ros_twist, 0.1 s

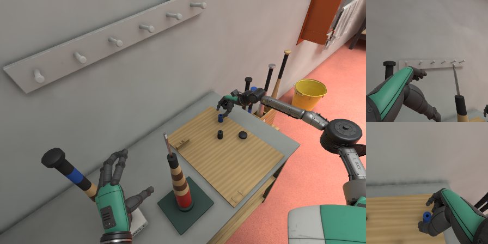R 750 -366 83, 20 51 -83, 92 -39 -2, 30, tips 15 16 124, 15 78 126, 7 44 74, -10 40 66, -21 39 60. L 542 161 412, 55 -71 -44, -66 -5 -75, 96, tips 15 12 123, 21 -106 124, 4 -106 125, -13 -107 122, -28 -104 102. Base. Camera 265 175 839, 57 -35 -75, -63 -77 -11

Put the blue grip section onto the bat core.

right_twist: {linear: {x: 0.008, y: -0.014, z: -0.007}, angular: {x: 0.00, y: 0.00, z: 0.00}}
right_gripper: {position: 0.030}
right_thumb: {thumb_x: 0.000, thumb_y: 0.000, thumb_z: 0.000}
right_index: {index_x: 0.000, index_y: 0.000, index_z: 0.000}
right_middle: {middle_x: 0.000, middle_y: 0.000, middle_z: 0.000}
right_ring: {ring_x: 0.000, ring_y: 0.000, ring_z: 0.000}
right_little: {little_x: 0.000, little_y: 0.000, little_z: 0.000}
left_twist: {linear: {x: 0.000, y: 0.000, z: 0.000}, angular: {x: 0.00, y: 0.00, z: 0.00}}
left_gripper: {position: 0.096}
left_thumb: {thumb_x: 0.000, thumb_y: 0.000, thumb_z: 0.000}
left_index: {index_x: 0.000, index_y: 0.000, index_z: 0.000}
left_middle: {middle_x: 0.000, middle_y: 0.000, middle_z: 0.000}
left_ring: {ring_x: 0.000, ring_y: 0.000, ring_z: 0.000}
left_little: {little_x: 0.000, little_y: 0.000, little_z: 0.000}
cmd_vel: {linear: {x: 0.000, y: 0.000}, angular: {z: 0.00}}
